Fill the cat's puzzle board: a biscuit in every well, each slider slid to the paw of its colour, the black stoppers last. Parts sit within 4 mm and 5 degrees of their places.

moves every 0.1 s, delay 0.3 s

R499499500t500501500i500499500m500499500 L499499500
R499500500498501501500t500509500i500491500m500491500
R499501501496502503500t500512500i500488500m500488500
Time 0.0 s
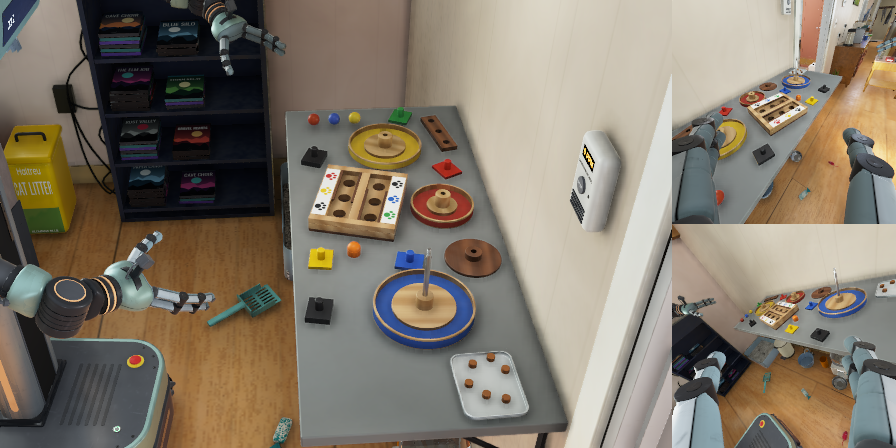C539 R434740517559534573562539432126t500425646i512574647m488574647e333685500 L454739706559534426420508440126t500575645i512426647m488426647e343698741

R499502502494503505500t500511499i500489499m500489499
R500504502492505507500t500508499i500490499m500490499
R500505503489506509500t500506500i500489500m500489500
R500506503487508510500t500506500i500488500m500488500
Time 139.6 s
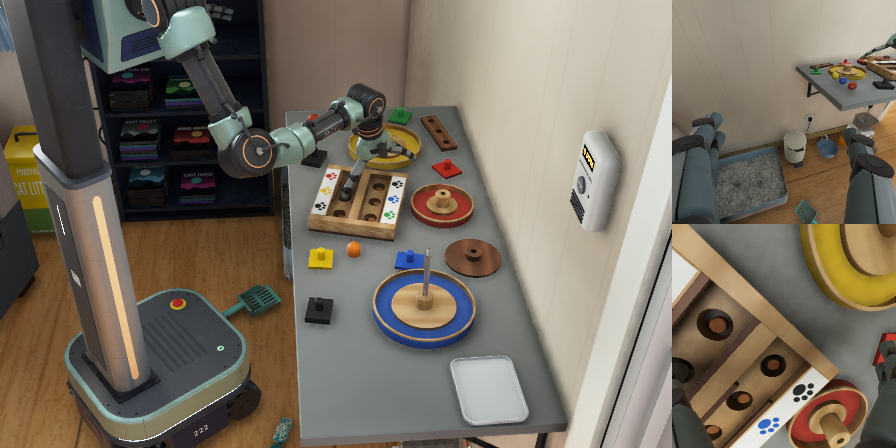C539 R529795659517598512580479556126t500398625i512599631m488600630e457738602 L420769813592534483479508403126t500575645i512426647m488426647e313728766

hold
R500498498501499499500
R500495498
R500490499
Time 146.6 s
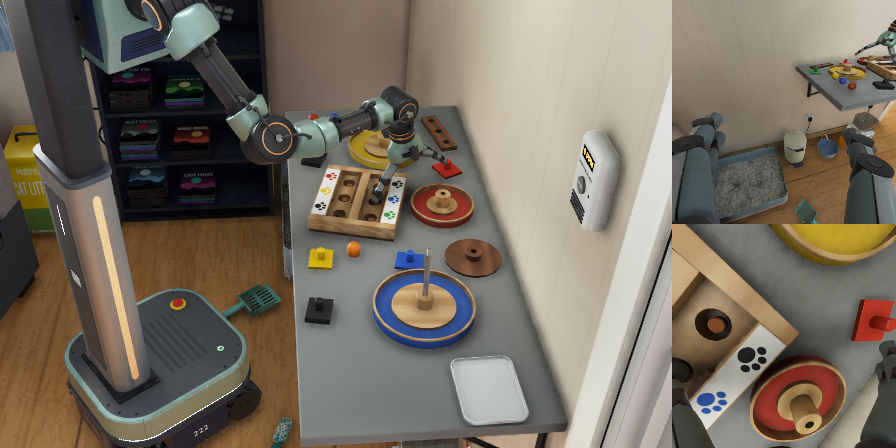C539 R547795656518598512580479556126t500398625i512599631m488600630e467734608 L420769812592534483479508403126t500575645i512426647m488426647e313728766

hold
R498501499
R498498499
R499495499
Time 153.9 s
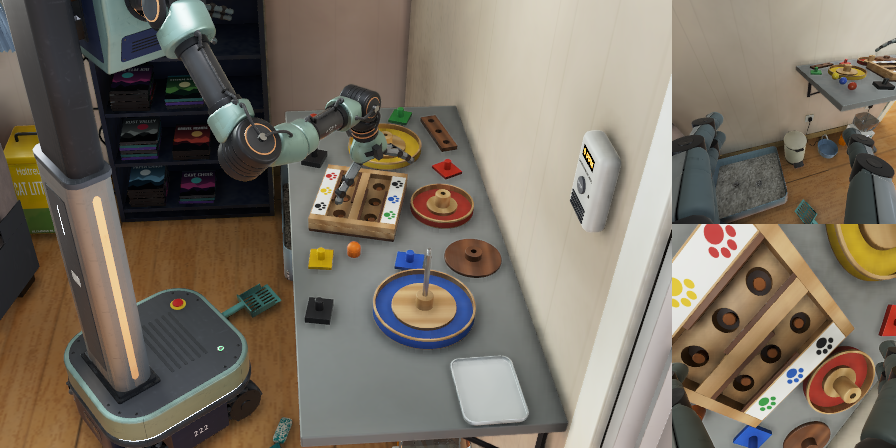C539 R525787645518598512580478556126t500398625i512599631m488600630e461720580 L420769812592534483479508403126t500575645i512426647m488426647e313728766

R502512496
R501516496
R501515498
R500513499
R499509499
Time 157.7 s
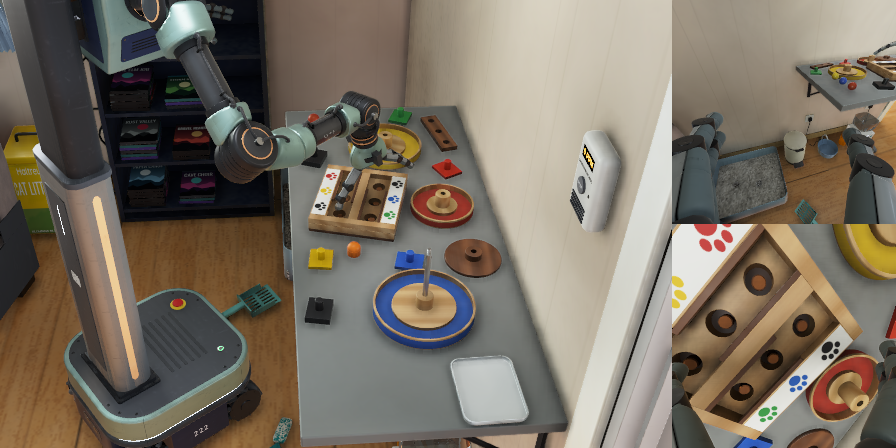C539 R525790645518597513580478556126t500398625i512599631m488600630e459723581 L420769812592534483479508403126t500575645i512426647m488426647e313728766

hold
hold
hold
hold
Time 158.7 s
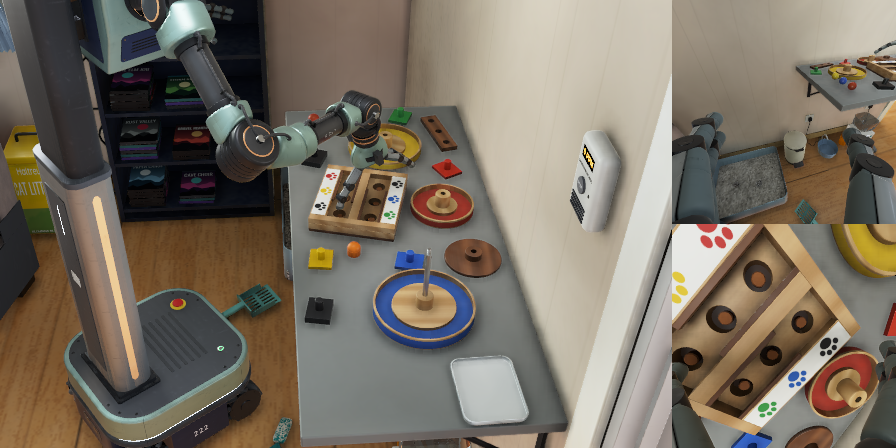C539 R526791644518597513580478556126t500398625i512599631m488600630e460721580 L420769812592534483479508403126t500575645i512426647m488426647e313728766

R499504499
hold
R499500500
R498500501
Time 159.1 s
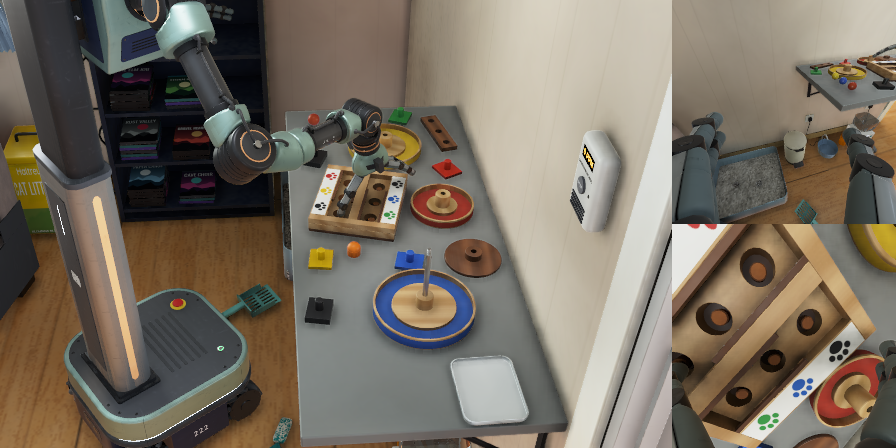C539 R526795643518598512580478556126t500398625i512599631m488600630e458725583 L420769812592534483479508403126t500575645i512426647m488426647e313728766

R498499502
R498499502
R498500502501500500500
R498500502
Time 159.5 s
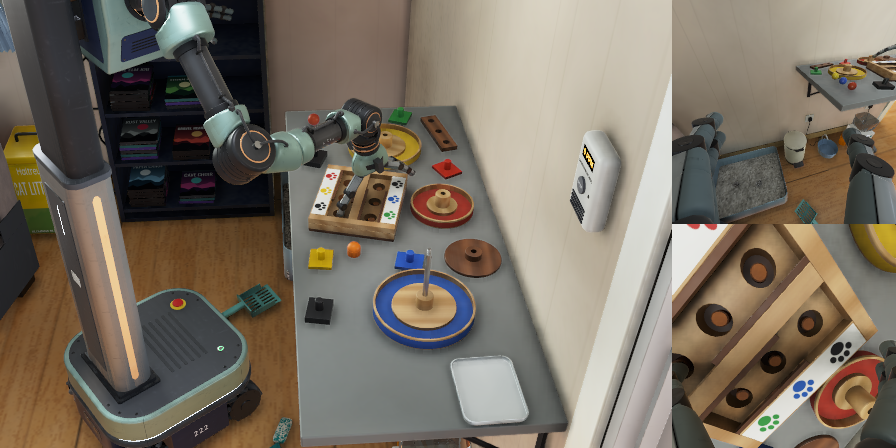C539 R526795644518598512580478556126t500398625i512599631m488600630e458726583 L420769812592534483479508403126t500575645i512426647m488426647e313728766

R498500501
hold
R499497500
R499494500
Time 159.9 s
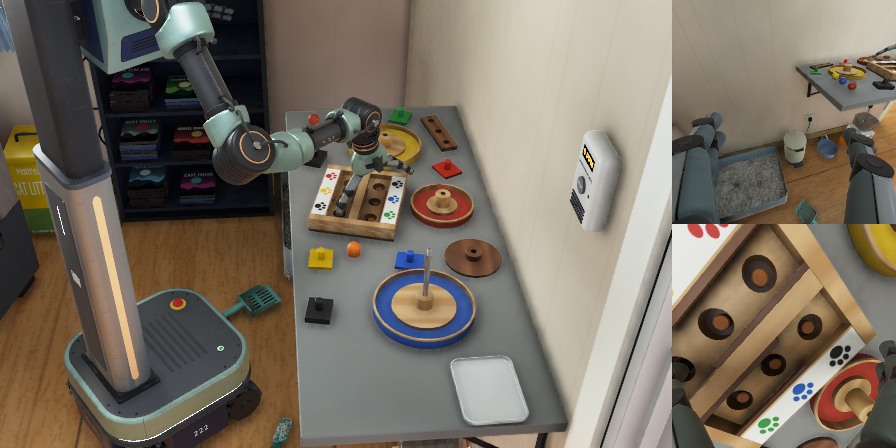C539 R526795645517598512580479557126t500398625i512599631m488600630e458726584 L420769812592534483479508403126t500575645i512426647m488426647e313728766

R500490499
R500486499
R499485499
R499487499
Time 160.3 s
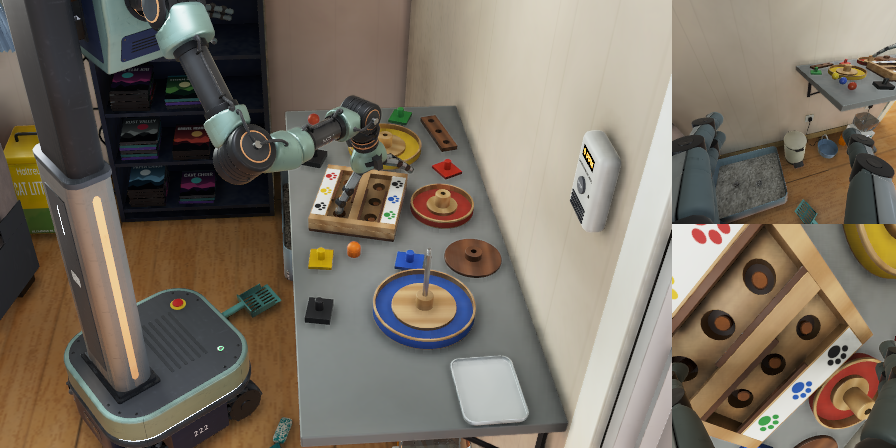C539 R525793645517598513580479556126t500398625i512599631m488600630e458726583 L420769812592534483479508403126t500575645i512426647m488426647e313728766

R499490499
R500493499
R499496500
hold
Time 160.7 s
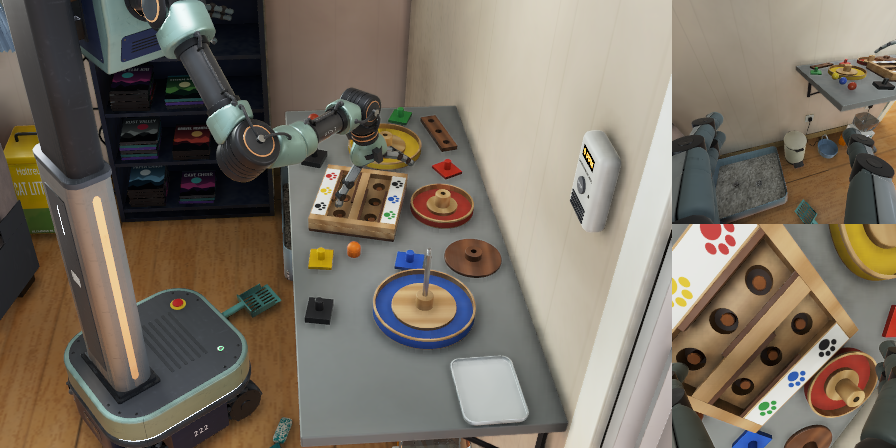C539 R525788645518598513580478556126t500398625i512599631m488600630e460721580 L420769812592534483479508403126t500575645i512426647m488426647e313728766

hold
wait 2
R500492499
R500483499
R499475499498500499500
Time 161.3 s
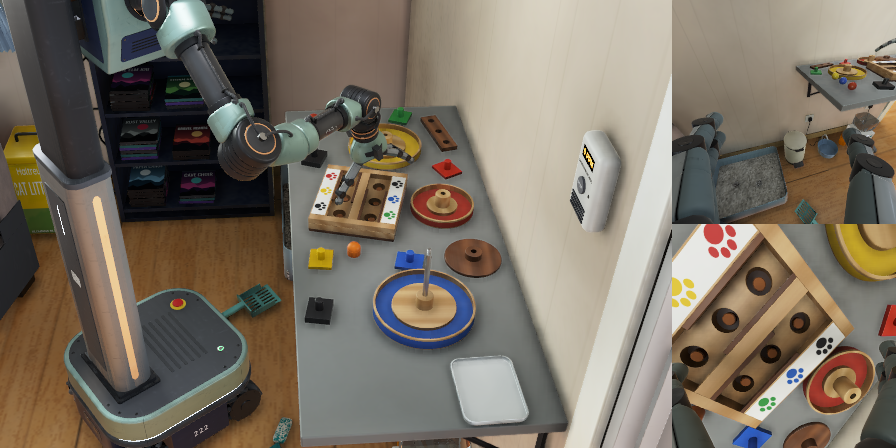C539 R525787645518598513580478556126t500398625i512599631m488600630e461720580 L420769812592534483479508403126t500575645i512426647m488426647e313728766

R498472500496500498500
R499474500495501497500
R500479500495501497500
R499485500495501498500
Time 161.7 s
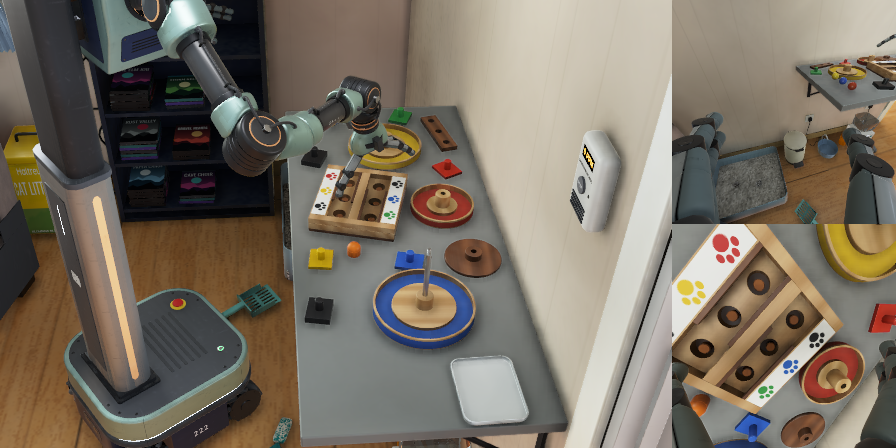C539 R525780645518598511580478556126t500398625i512599631m488600630e463715577 L420769812592534483479508403126t500575645i512426647m488426647e313728766

R499489500496500499500
R499494499
hold
hold
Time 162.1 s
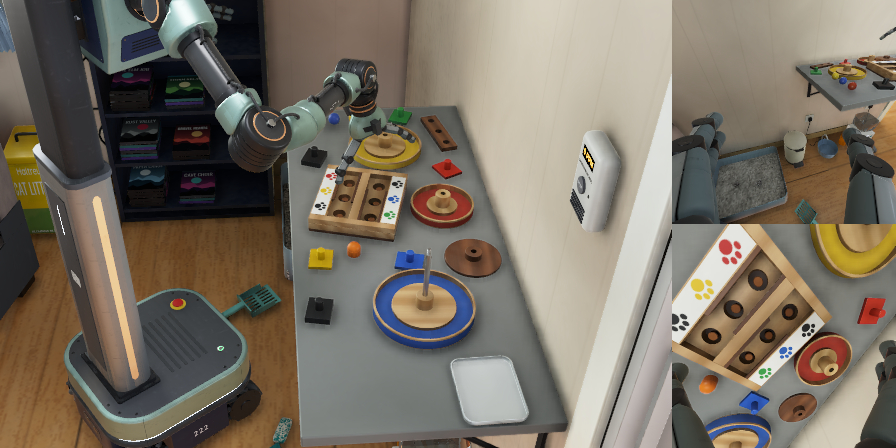C539 R525772645522597504580480557126t500398625i512599631m488600630e466713577 L420769812592534483479508403126t500575645i512426647m488426647e313728766

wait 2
Rt500501501i500502499m500501499
Rt500507507i500495504m500495505
Rt500517514i500485511m500485511
Rt500523517i500477515m500477515
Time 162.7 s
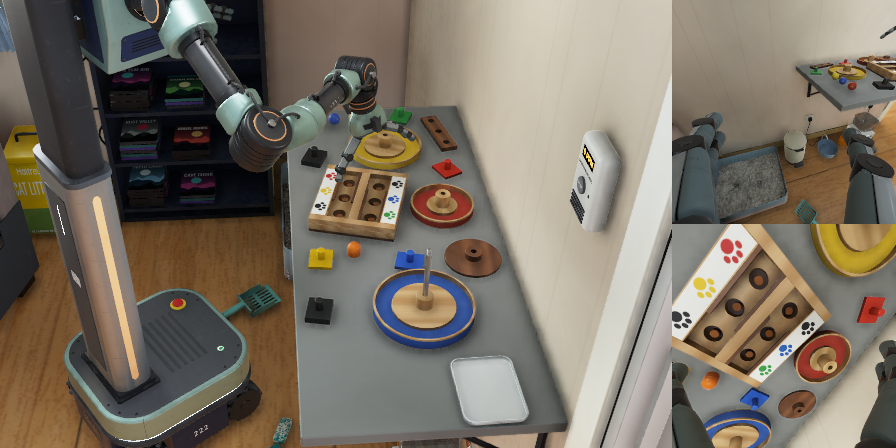C539 R525771645522598503579480557126t500398625i512599631m488600630e466713578 L420769812592534483479508403126t500575645i512426647m488426647e313728766

Rt500520513i500479512m500479512
hold
Rt500506503
hold
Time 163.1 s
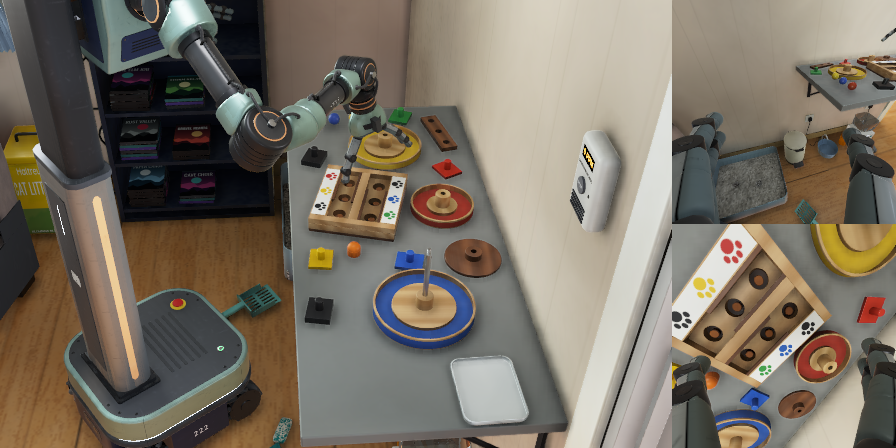C539 R525771645522598503579480557126t500416640i512584642m488584642e466713578 L420769812592534483479508403126t500575645i512426647m488426647e313728766

hold
R500500506501503499500t500508500i500491500m500491500
R502500514503506498500t500512500i500487500m500487500
R503501523506510497500t500511500i500488500m500488500
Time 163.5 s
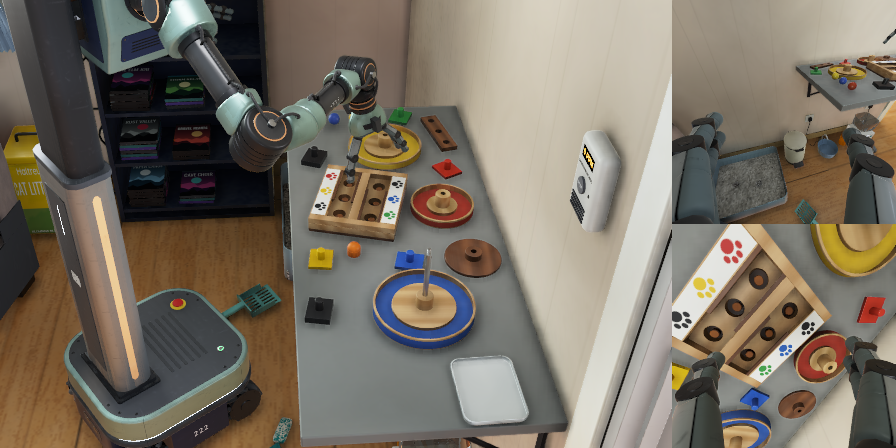C539 R525771645522598503579480557126t500425645i512574646m488575646e466713578 L420769812592534483479508403126t500575645i512426647m488426647e313728766

R504501527507512496500t500509500i500488500m500489500
R505502533508515496500t500507500i500488500m500488500
R506503537509516496500t500506500i500488500m500488500
R506503538510517497500t500506500i500488500m500488500
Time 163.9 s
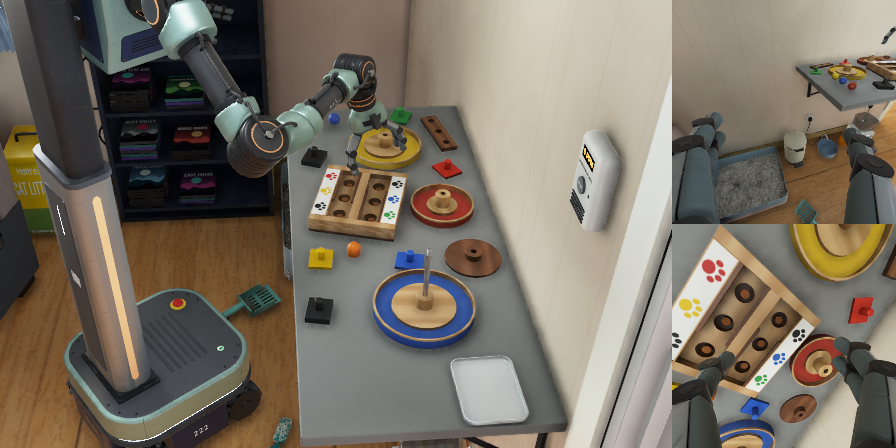C539 R527772651525597506584475548107t500437646i512561647m488561647e464721583 L420769812592534483479508403126t500575645i512426647m488426647e313728766

R506503539511517497500t500507500i500488500m500488500
R506502538511516497500t500508500i500488500m500488500
R506503539511516498500t500509500i500488500m500488500
R507503540511517499500t500509500i500488500m500488500
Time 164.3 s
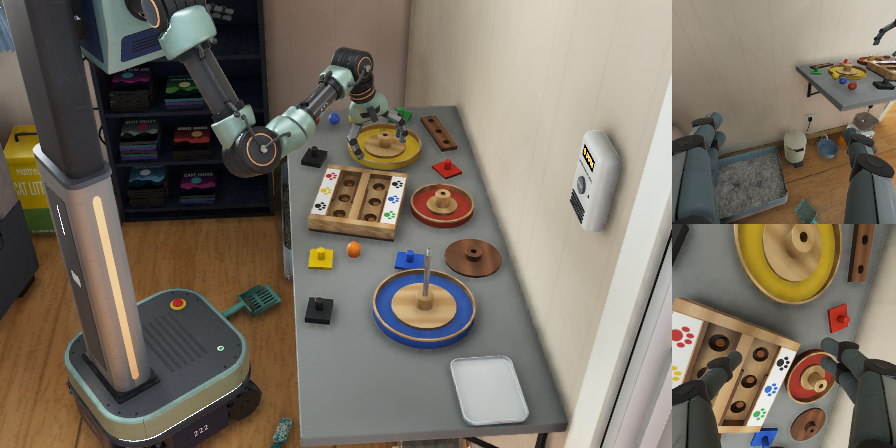C539 R530773667532594512591466523084t500445646i512546647m488547647e459736601 L420769813592534483479508403126t500575645i512426647m488426647e313728766

R507503539511517500500t500509500i500488500m500488500
R507502541511517500500t500509500i500488500m500488500
R507502540511517501500t500511500i500489500m500488500
R507502540511517502500t500512500i500495500m500495500
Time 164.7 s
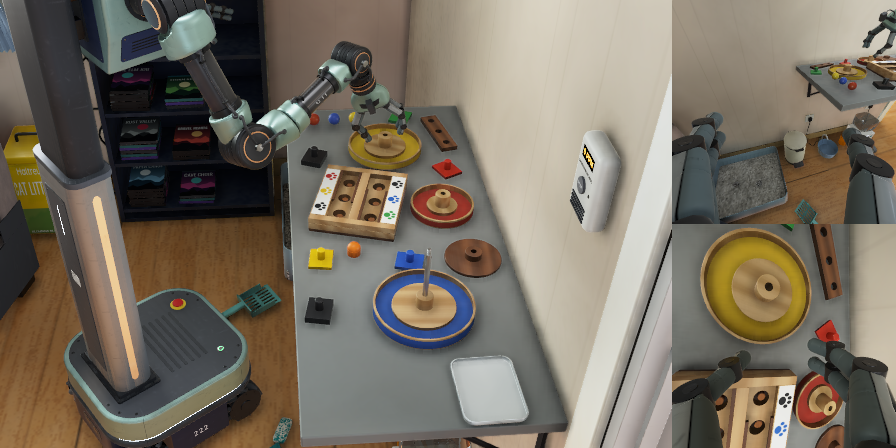C539 R533775684537591518593463496060t500456646i512532647m488533647e455744619 L420769812592534483479508403126t500575645i512426647m488426647e313728766

R507503540511516503500t500512500i500496500m500495500
R507503541510516503500t500513500
R507503541510517504500t500502499i500496499m500496499
R507502541510517505500t500502499i500496499m500496499
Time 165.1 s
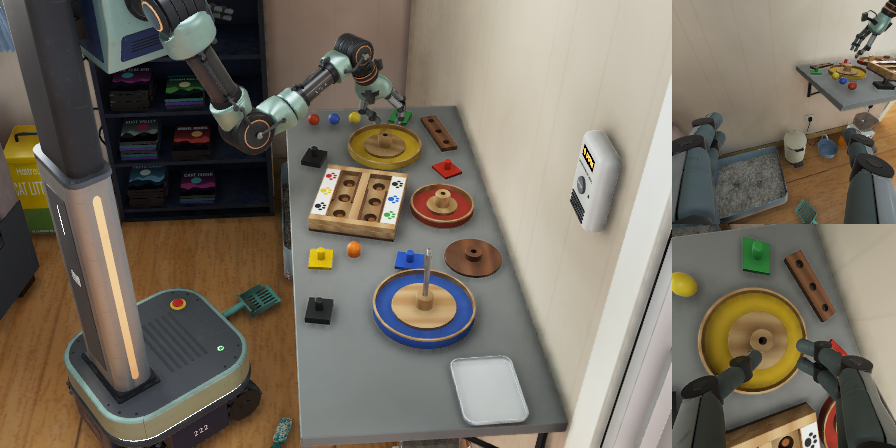C539 R537776701540589522589468468036t500469646i512521647m488522647e454745637 L420769813592534483479508403126t500575645i512426647m488426647e313728766

R507503541510517505500t500502500i500499500m500499500
R508504541510517505500t500506499i500499500m500498500
R507505539509516505500m500499500
R506506536508514505500t500502500i500501500m500502500
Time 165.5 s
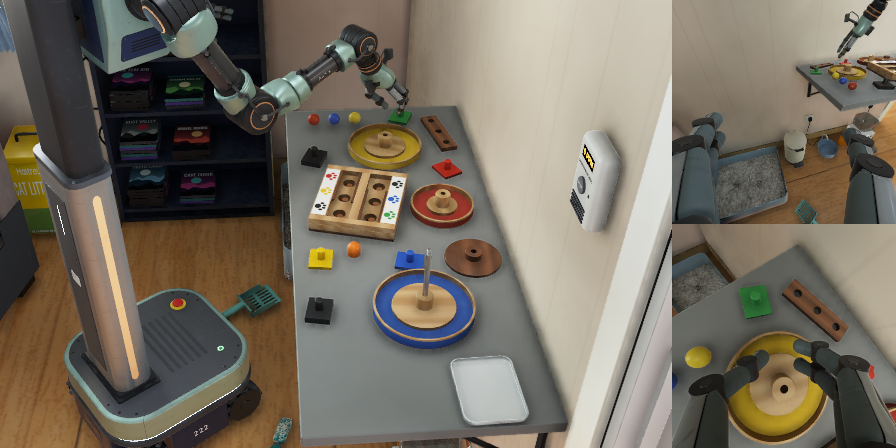C539 R540778718540588525580479444025t500475645i512517646m488517646e455741652 L420769813592534483479508403126t500575645i512426647m488426647e313728766

R506509532507513505500
R505512526506511504500
R504513520505509503500
R502513512504505502500
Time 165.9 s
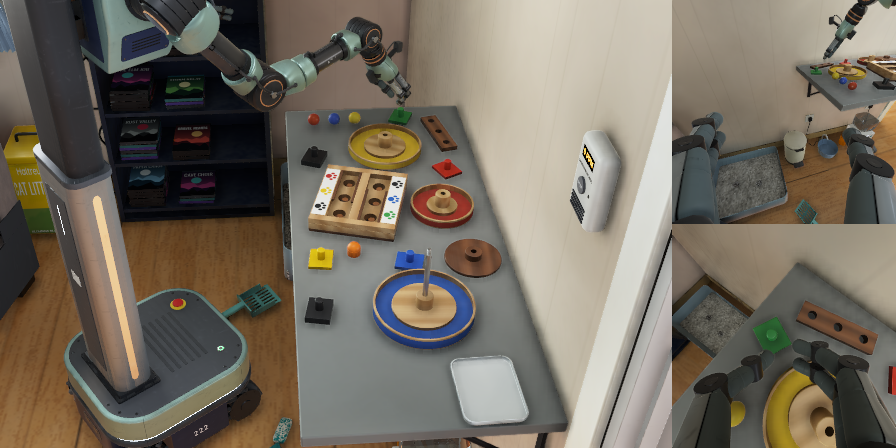C539 R543781735539588527567493426021t500480645i512518646m488518646e459734665 L420769813592534483479508403126t500575645i512426647m488426647e313728766

R501510504502502501500
R500506500501501500500
hold
hold
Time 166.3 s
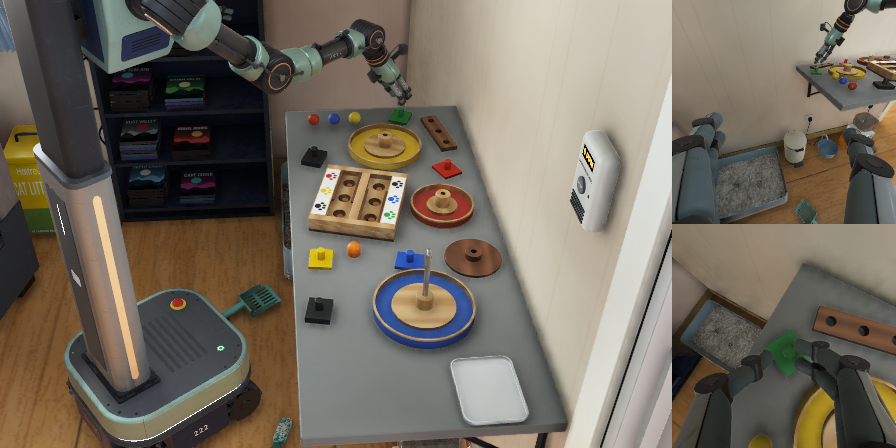C539 R545786743539588528559500419022t500480645i512519646m488519646e463727672 L420769813592534483479508403126t500575645i512426647m488426647e313728766

R499499498
hold
hold
hold
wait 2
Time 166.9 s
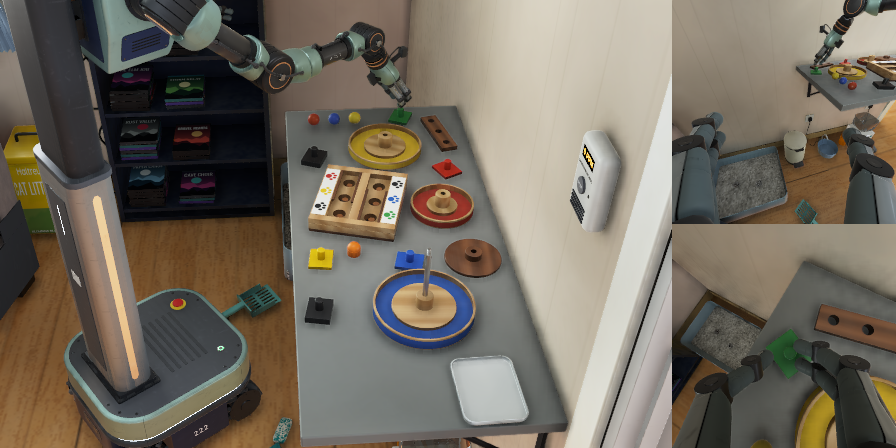C539 R545787743539588528558500419022t500480645i512519646m488519646e464727672 L420769813593534483479508403126t500575645i512426647m488426647e313728766

R500499498
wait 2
R502505497
R504511497
R505515497
R503515498
R501513498
R499508498
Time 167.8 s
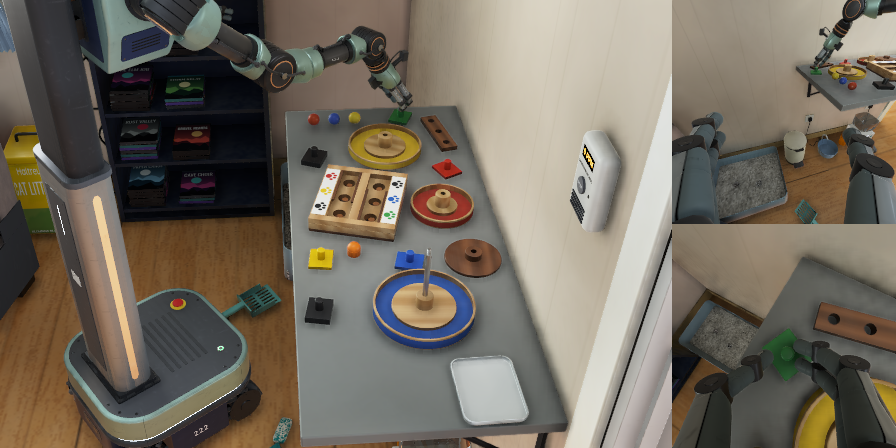C539 R546791742539588528558500419022t500480645i512519646m488519646e465726672 L420769813593534483479508403126t500575645i512426647m488426647e313728766

hold
R499500499
hold
hold
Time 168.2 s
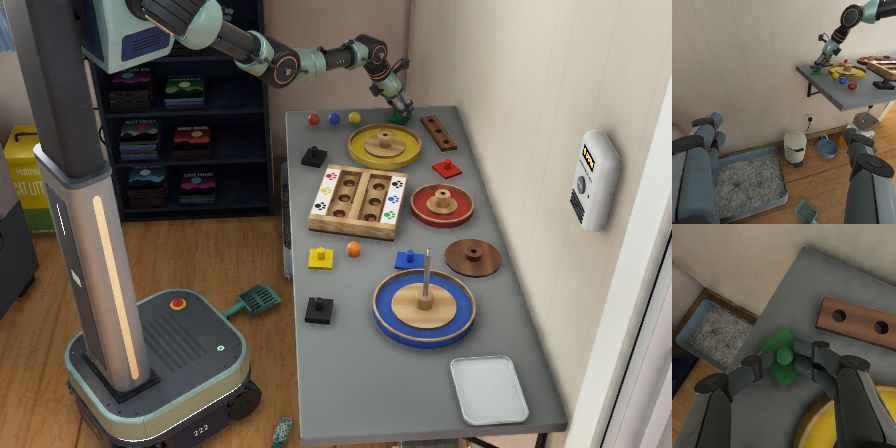C539 R546796742539588528558500419022t500480645i512519646m488519646e467724673 L420769813593534483479508403126t500575645i512426647m488426647e313728766

Rt500504500i500497500m500496500
Ri500496500
Rt500504500i500496500m500495500
Rt500504500i500496500m500495500
Rt500504500i500496500m500495500
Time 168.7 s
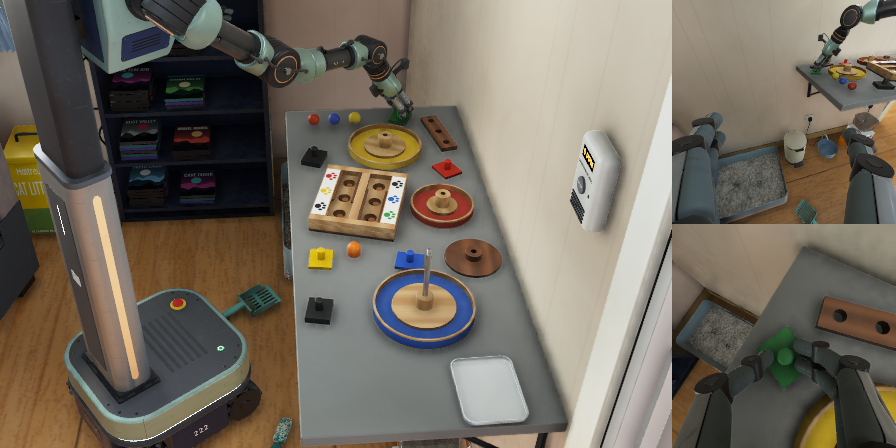C539 R546796742539588528558500419021t500481645i512518646m488519646e467724673 L420769813592534483479508403126t500575645i512426647m488426647e313728766

Rt500499500i500496500m500495500
Rt500502499i500499499m500499499
Rt500506497i500497498m500496498
Rt500511496i500495498m500494498
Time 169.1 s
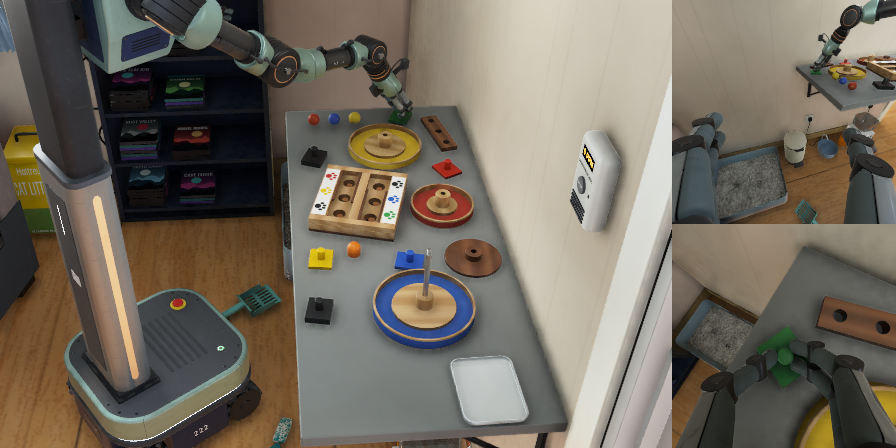C539 R546796742539588528558500419012t500485646i512514647m488514647e467724673 L420769813592534483479508403126t500575645i512426647m488426647e313728766

R500499498t500512496i500493498m500493497
Rt500510496
Rm500492497
Ri500493497
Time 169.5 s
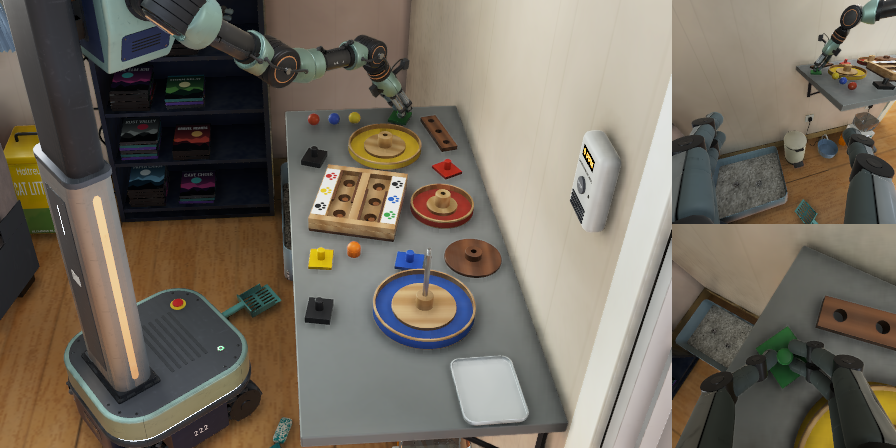C539 R546796742539588528558500419010t500486645i512513646m488513646e467724673 L420769813592534483479508403126t500575645i512426647m488426647e313728766

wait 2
R499489498
R499479498
R498467496500499500500
R495462492499498499500
R490464481499495498500
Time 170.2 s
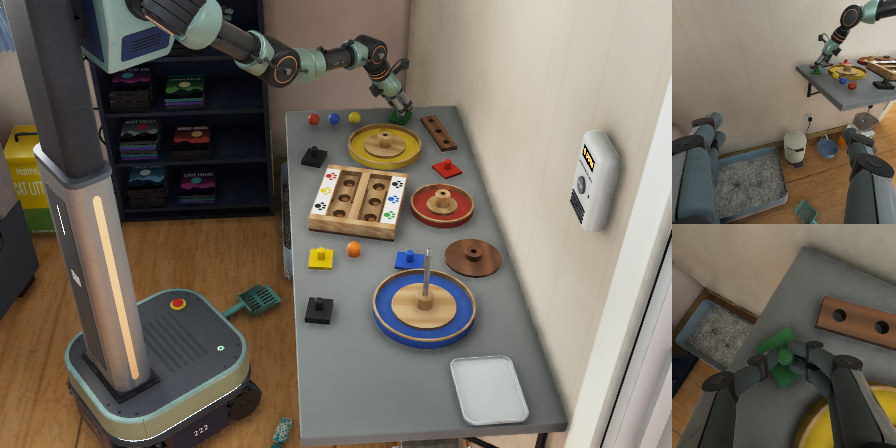C539 R546795742539588528558500419009t500486645i512513646m488513646e466724673 L420769813592534483479508403126t500575645i512426647m488426647e313728766

R483472471498493497500
R479480461497491496500
R475485457497490496500
R475489456497490496500
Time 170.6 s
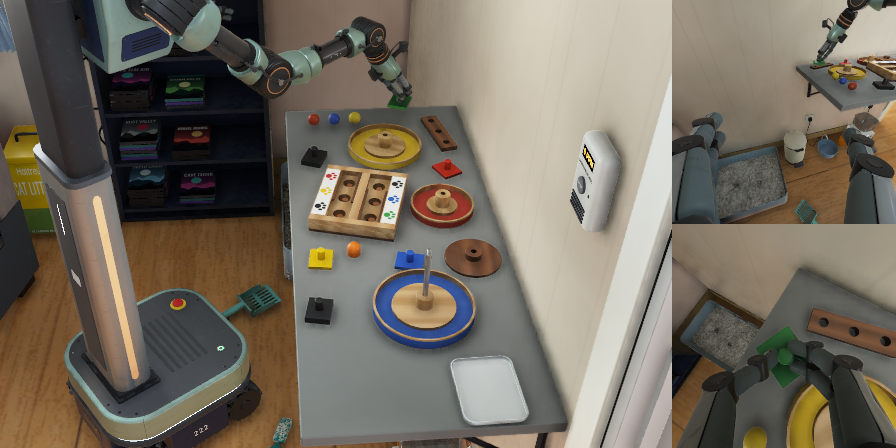C539 R544781739539587529561499421009t500486645i512513646m488513646e462730669 L420769813593534482479508403126t500575645i512426647m488426647e313728766

R478491460497491496500
R481493466497492497500
R485494473497493497500
R489495480498495498500
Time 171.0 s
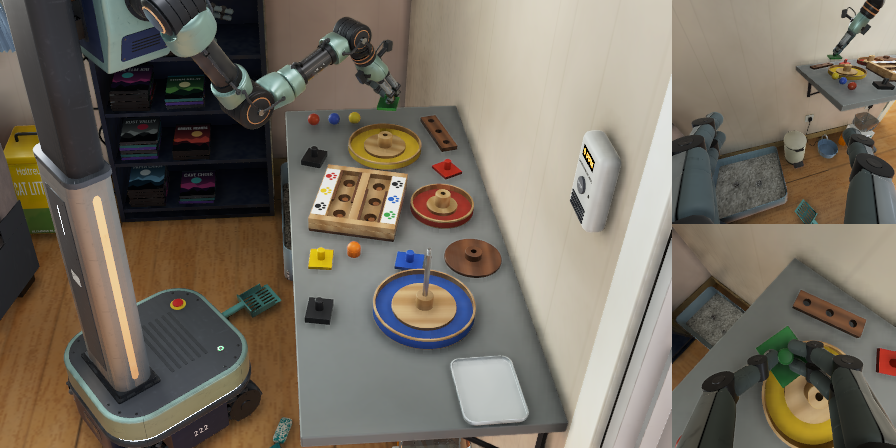C539 R535774723540586530570492429009t500486645i512513646m488513646e451742656 L420769813592534482479508403126t500575645i512426647m488426647e313728766

R492496485499497499500
R495497490
R498499495499499500500
hold
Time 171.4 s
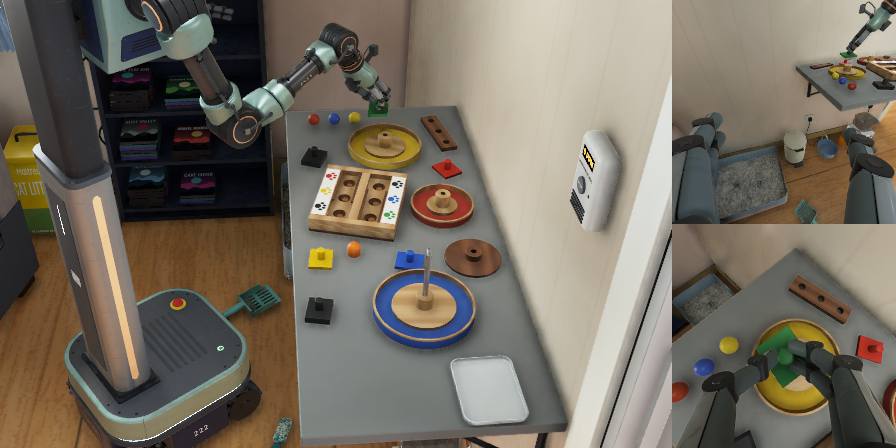C539 R527772711541586531577486438009t500486645i512513646m488513646e445747644 L420769813592534482479508403126t500575645i512426647m488426647e313728766

hold
R499499499
B501500495
B505499481
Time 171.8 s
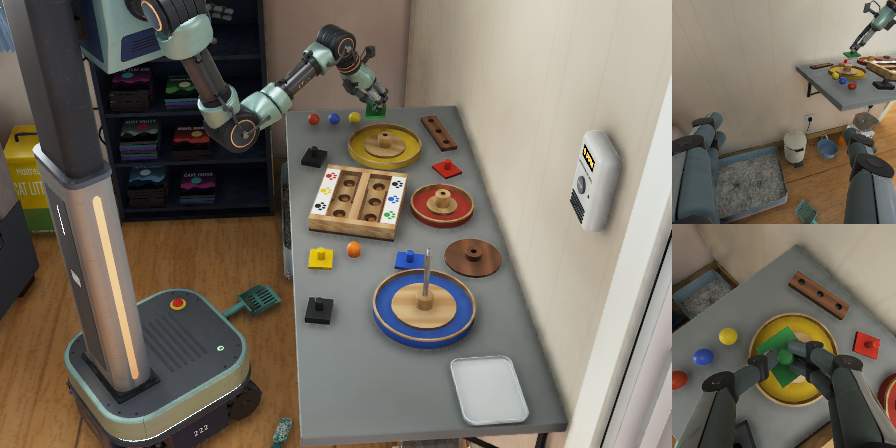C539 R527772709541586531578485439009t500486645i512513646m488513646e445747643 L420769813593534483479508403126t500575645i512426647m488426647e313728766

B509499462
B513498445
B515497437
B516497434
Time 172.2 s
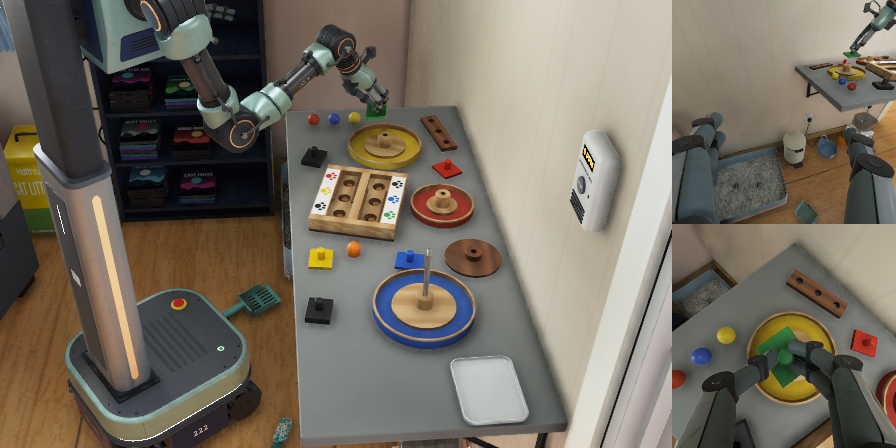C539 R527771707541586530576485437009t500486645i512513646m488513646e445747642 L423769812592534481477508403126t500575645i512426647m488426647e316728768

B514497441
B510498454
B507499470
hold
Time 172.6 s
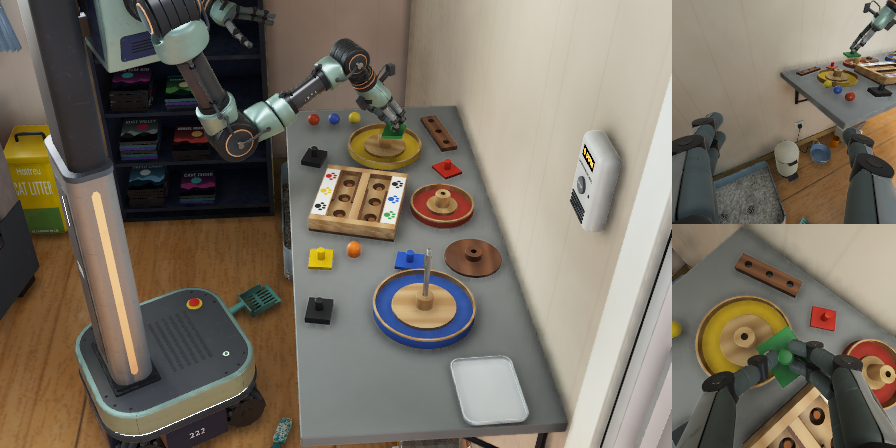C539 R538772683546586522565485425009t500486645i512513646m488513646e445747633 L453769804588534465461508408126t500575645i512426647m488426647e339728779

hold
hold
hold
hold
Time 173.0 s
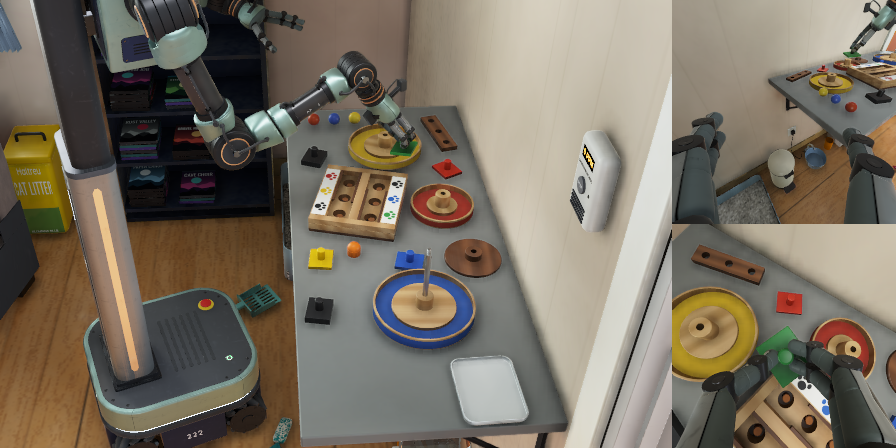C539 R542772668547586518557486419009t500486645i512513646m488513646e444747628 L468769797584534457452508412126t500575645i512426647m488426647e352728783

hold
hold
hold
hold
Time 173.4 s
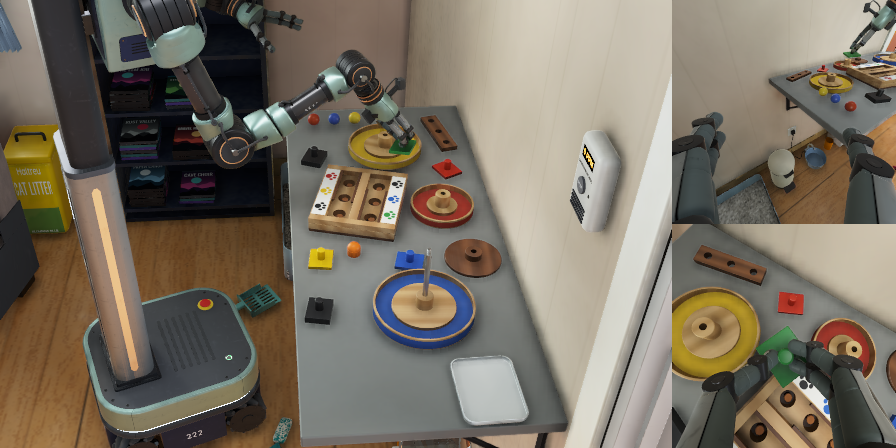C539 R541771669548586518558485420009t500486645i512513646m488513646e444747628 L467769798584534458453508412126t500575645i512426647m488426647e352728783

hold
R493499492499498501500
R486498484498496501500
R477497476497494502500
